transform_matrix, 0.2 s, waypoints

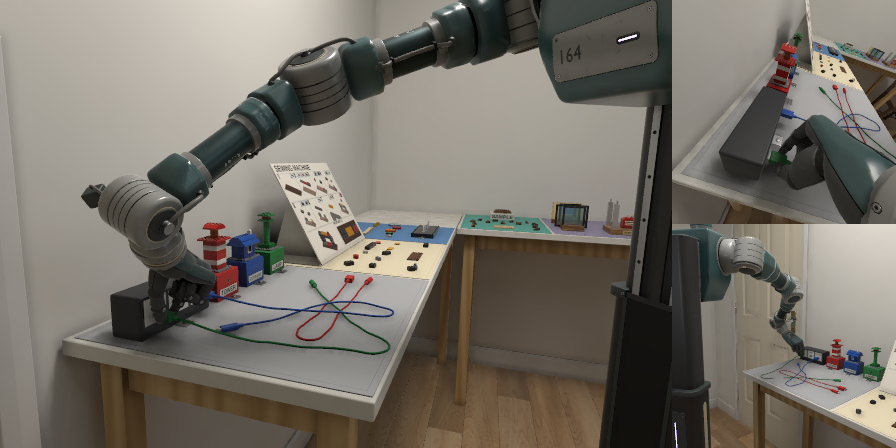R 602 -254 44, 25 -25 -93, -64 -76 3, 3, tips 13 34 124, 16 60 125, 7 45 63, -10 43 56, -22 42 51. Base. Camera 524 428 281, -27 -95 -15, -96 27 1
matrix: 0.721 -0.645 0.255 0.602 -0.593 -0.764 -0.255 -0.254 0.359 0.032 -0.933 0.044; gripper: 0.003; thumb: 0.013 0.034 0.124; index: 0.016 0.060 0.125; middle: 0.007 0.045 0.063; ring: -0.010 0.043 0.056; little: -0.022 0.042 0.051
base: 0.000 0.000 0.000

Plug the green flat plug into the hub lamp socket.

matrix: 0.716 -0.650 0.255 0.609 -0.590 -0.758 -0.277 -0.260 0.373 0.047 -0.926 0.044; gripper: 0.000; thumb: 0.022 0.071 0.105; index: 0.023 0.023 0.104; little: -0.021 0.042 0.051
